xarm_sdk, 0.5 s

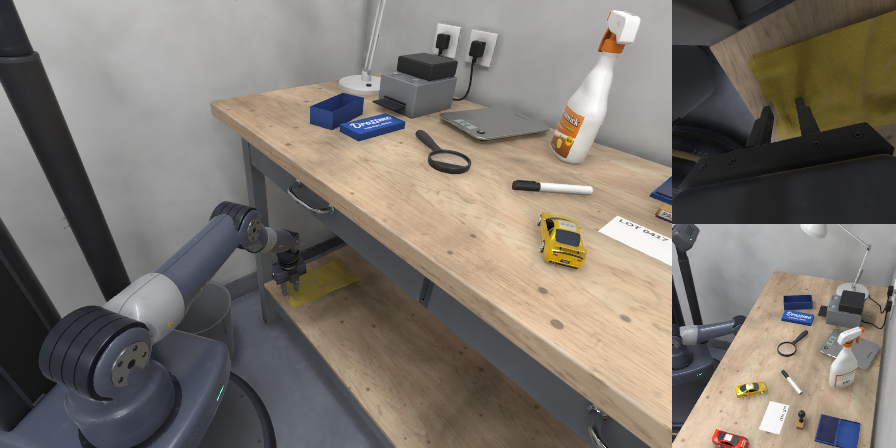R 118 613 269, 1 1 -100, 68 73 1, 34. Camera 466 -232 1224, -18 79 -59, 97 25 4
arm.set_servo_cartesian([118.2, 613.2, 269.0, 179.2, -0.2, 137.3])
arm.set_gripper_position(263)

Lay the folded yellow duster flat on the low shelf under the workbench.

arm.set_servo_cartesian([98.6, 578.6, 319.9, 173.3, -0.2, 137.3])
